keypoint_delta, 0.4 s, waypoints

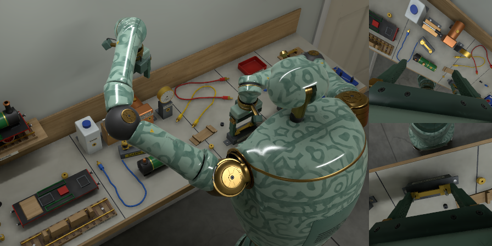R 242 1333 1168, 0 100 0, -83 0 -56, 90. L -137 1063 1105, 0 100 0, 60 0 80, 110. Base. Camera 1380, 2 75 66, 100 -2 0

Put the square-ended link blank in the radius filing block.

R501500500512501509487501492 L500500500 B500500500
